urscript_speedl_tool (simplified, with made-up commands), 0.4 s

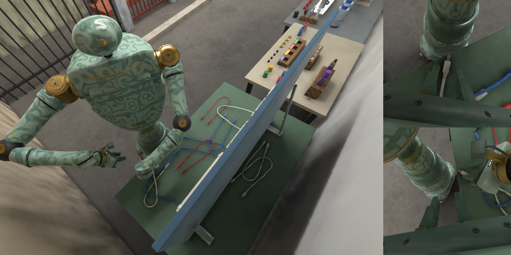R -423 867 350, 31 86 40, 80 -1 -60, 30. L -303 1013 369, -12 86 49, 97 0 23, 30. Base. Camera 1859, -5 86 51, 100 6 0

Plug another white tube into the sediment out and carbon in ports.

right: speedl(in_tool([0.000, 0.000, 0.000, 0.00, 0.00, 0.00]), a=5)
right: rq_move(186)
left: speedl(in_tool([-0.019, 0.001, 0.069, 0.00, -0.01, 0.01]), a=5)
left: rq_move(186)
set_base([0.000, 0.000, 0.000])
